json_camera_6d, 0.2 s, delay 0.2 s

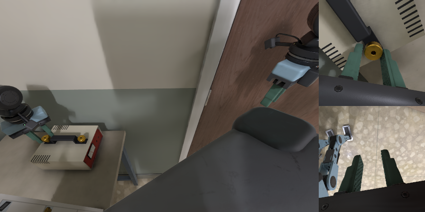R 327 -19 381, 0 71 70, 86 -36 36, 30. L -453 122 511, 0 71 70, -70 50 -51, 30. Base. Camera 565, 0 -71 -70
{"right": {"position": [0.327, -0.019, 0.381], "rotation": [-0.512, -0.601, 0.613, 0.859, -0.362, 0.362], "gripper": 0.030}, "left": {"position": [-0.453, 0.122, 0.511], "rotation": [0.716, 0.490, -0.498, -0.698, 0.503, -0.509], "gripper": 0.030}, "base": [0.000, 0.000, 0.000]}

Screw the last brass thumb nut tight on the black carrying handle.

{"right": {"position": [0.327, -0.019, 0.381], "rotation": [-0.512, -0.601, 0.613, 0.859, -0.362, 0.362], "gripper": 0.030}, "left": {"position": [-0.454, 0.126, 0.507], "rotation": [0.989, -0.103, 0.103, 0.146, 0.696, -0.703], "gripper": 0.030}, "base": [0.000, 0.000, 0.000]}
